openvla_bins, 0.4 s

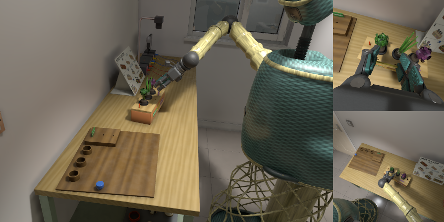R -39 -150 1403, -73 52 43, 20 -44 87, 54. Base. Camera 735, 8 -88 -47

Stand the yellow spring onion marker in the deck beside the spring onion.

132 129 164 127 129 129 120 128 128 128
